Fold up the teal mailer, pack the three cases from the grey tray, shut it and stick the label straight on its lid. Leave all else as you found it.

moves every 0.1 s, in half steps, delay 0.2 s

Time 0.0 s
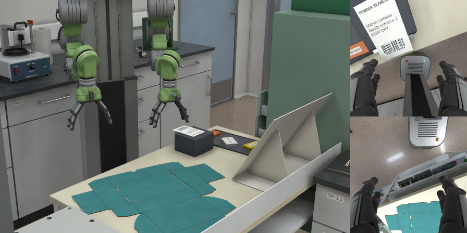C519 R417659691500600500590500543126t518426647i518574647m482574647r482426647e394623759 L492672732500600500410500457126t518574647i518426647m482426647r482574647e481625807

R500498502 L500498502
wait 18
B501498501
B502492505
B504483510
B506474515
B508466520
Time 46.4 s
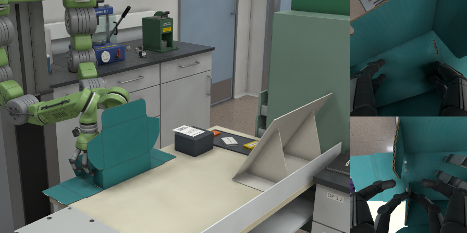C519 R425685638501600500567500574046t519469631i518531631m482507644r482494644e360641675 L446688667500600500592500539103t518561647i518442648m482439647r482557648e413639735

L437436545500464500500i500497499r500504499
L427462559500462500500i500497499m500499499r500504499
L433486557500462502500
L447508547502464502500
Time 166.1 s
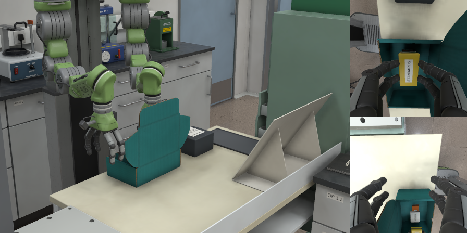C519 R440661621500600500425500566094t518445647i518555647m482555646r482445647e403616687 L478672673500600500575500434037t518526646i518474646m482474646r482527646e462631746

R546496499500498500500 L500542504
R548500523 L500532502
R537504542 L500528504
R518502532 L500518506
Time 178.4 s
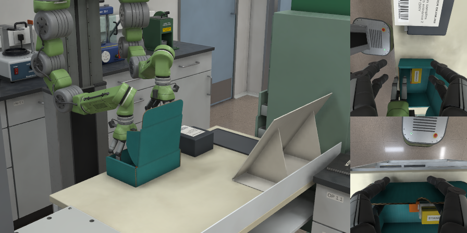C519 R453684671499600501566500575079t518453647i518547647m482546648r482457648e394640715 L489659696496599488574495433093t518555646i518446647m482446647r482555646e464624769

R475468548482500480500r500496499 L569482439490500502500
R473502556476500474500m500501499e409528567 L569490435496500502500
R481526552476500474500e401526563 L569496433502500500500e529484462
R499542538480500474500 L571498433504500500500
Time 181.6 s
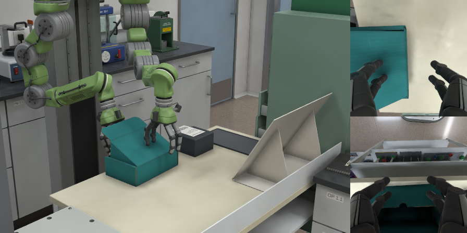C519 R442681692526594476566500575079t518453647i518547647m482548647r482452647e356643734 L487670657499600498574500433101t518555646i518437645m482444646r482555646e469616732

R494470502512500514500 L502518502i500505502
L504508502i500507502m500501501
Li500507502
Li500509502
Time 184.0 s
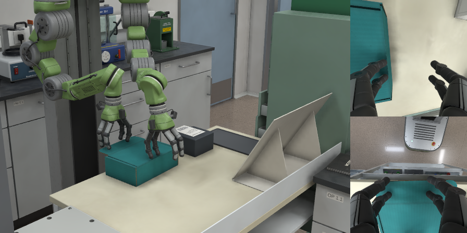C519 R441675682501600500563500578079t518453647i518548647m482548646r482452646e380635725 L490672645517598486576478439092t518555646i518447646m482446646r482555646e465616729

R488546510
R490544508 Li500497501m500498501
R494542506r500501501 Li500497501
R498540502m500499501 Lm500498501
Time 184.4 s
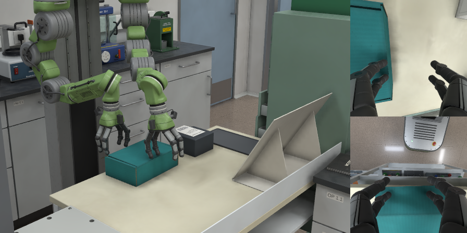C519 R439683683501600500563500578079t518453647i518548647m482548646r482452646e377639727 L490672645516598486576479439092t518555646i518447646m482446646r482555646e465616728

R500538498498500498500 L500522504i500496501
R504532496494500492500m500499501r500501500 L498522506
R508510494490500488500m500498500 L496522508m500497501
R508490494488500486500 L496522508i500495500
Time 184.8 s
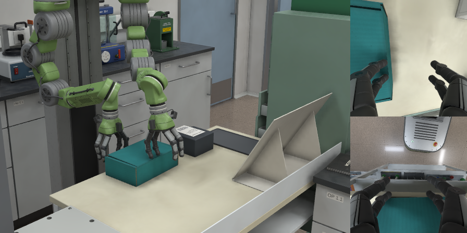C519 R438690684502600499562500578079t518453647i518548647m482548647r482452647e375642729 L490672645516598486576479439092t518555646i518447646m482446646r482555646e465616728

R512474490488500488500r500501500 L496522508i500494500
R514462488490500488500 Li500492500m500494500
R514458488492500490500 L498520506i500491500
R512458490494500492500 L500520506i500490499m500492499
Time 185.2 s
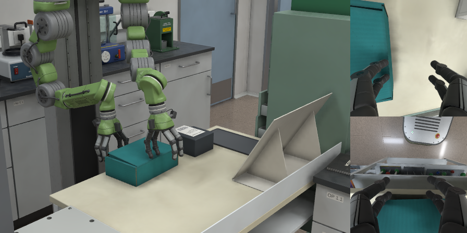C519 R440688682511599491562500578079t518453647i518548647m482548647r482452647e371643731 L489672645516598486576478439089t518555646i518449647m482449647r482555646e465617729

R514458490 L500518506i500489499
R514460488 L500516506i500489499m500491499
R512466490 L500514506i500488499
R510472492 L500514506m500490499
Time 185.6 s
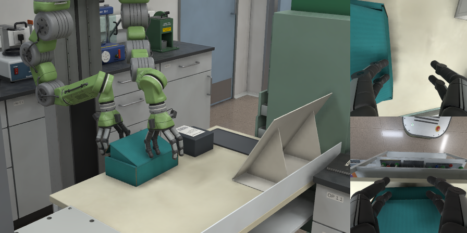C519 R442679680516598488562500578079t518453647i518548647m482547647r482453647e373641730 L490671645517598486576478439090t518555646i518449647m482448647r482555646e465616729

R508482496 L498514506i500488498
R504492498 Li500488498
Li500488498m500491499
Li500488498
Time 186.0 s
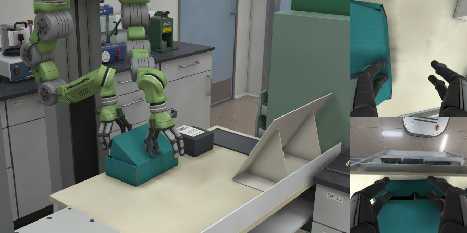C519 R444675679516598488562500578079t518453647i518548647m482548647r482453647e375640729 L490671644517598486576478439092t518555646i518447647m482446647r482555646e465616729

R502498498
R512496492502500502500m500499499 Li500487498m500491499
R522496484502500504500
R526498480500500502500 Lm500490499
R526500478496500496500
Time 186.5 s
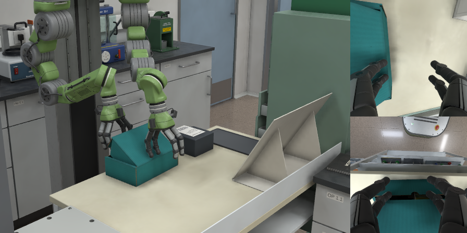C519 R445675678515598488562500578079t518453647i518548647m482547646r482453647e378640727 L490671644517597485576477439092t518555646i518446647m482446647r482555646e465616729

R520506484r500500499
R512512492 Li500486497
R506518496
R502518500m500499501r500499500 L496512510502500500500
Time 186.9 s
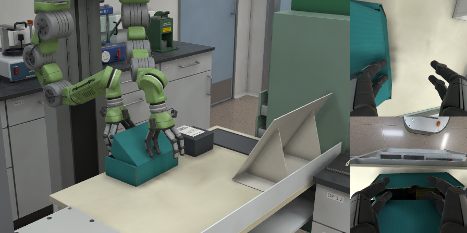C519 R450676674516598487562500578079t518453647i518548647m482547646r482453646e381641724 L490671644517597485576477439092t518555646i518446647m482446647r482555646e465616729

R500512500 L504492518508500506500m500490499
R500504502m500500501 L512468532512500514500
L505460552516500522500i500492499m500496500
L493466570518500526500i500507501m500506500
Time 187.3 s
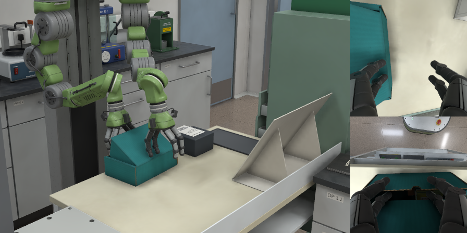C519 R450679673516598487562500578079t518453647i518548647m482548647r482453646e381642725 L491669646514598489577483438102t518555646i518437645m482439646r482555646e467614729

L481480574512500520500i500511502m500508501
Rr500500501 L477494564i500511502
L479508542
L484516522m500502500
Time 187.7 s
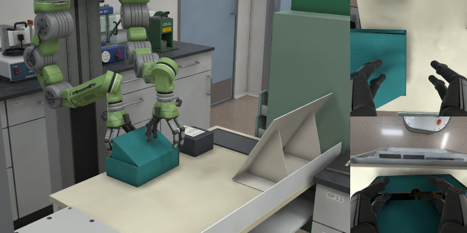C519 R451679673516598487562500578079t518453647i518548647m482547647r482452646e381642725 L488664660499600498578499438098t518555646i518441646m482442646r482555646e468615736

Rr500501500 L488522512i500501500
R500496500 L490528512i500499500
R498482502 L492522510i500498500
R494468506 L496512506i500497500m500498500
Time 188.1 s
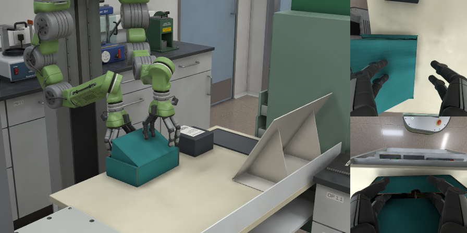C519 R450679674516598487562500578079t518453647i518548647m482547647r482452647e381642725 L485666664499600499578500437091t518555646i518447646m482447647r482555646e467618739

R478458520m500501499 L496512508
R460456525500500500500 L492518510i500496501m500497500
R448462491504500508500 L488524512
R441472447508500516500e510484496 L488526512i500496500e492512514
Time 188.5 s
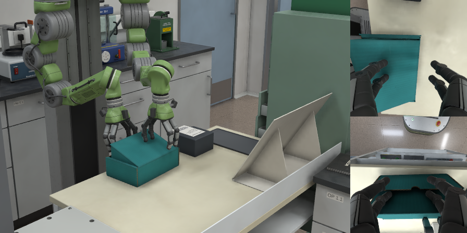C519 R447673676516598487562500578079t518453647i518548647m482547647r482453647e378640727 L484668665498600499578501437092t518555646i518447646m482446647r482555646e466619740

R451482417512500520500 L490526510m500501500
R467490404514502520500 L494524508m500501500
R479498398514500506500 L496522504
R485500396514500490500 L498510502
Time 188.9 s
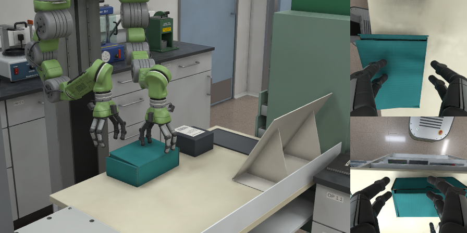C519 R436668664506600494562501578079t518453647i518548647m482548646r482453647e386633719 L482674667499600499578500437094t518555646i518445647m482445647r482555646e465622742

R485500396514500484500 L498484504
R487502396514500486500 L498462504
R489502394514500492500 L498466502i500501500
R489502392514500496500 Li500502500
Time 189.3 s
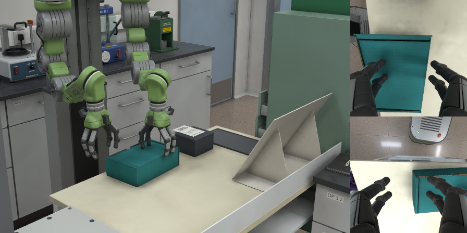C519 R433668641511599506562489578079t518453647i518548647m482548646r482453647e393629700 L482673667499600499578500437096t518555646i518443646m482445647r482555646e465621743

R491502392512500498500
R491502402512500498500 L502498502
R493498440506500498500
R496496480500500498500
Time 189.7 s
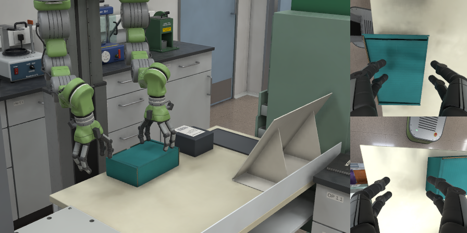C519 R432669618514597517561478576079t518453647i518548647m482548646r482453647e398620677 L481670667499600499578500437094t518555646i518444646m482445647r482555646e465621743

hold
hold
hold
R502500502
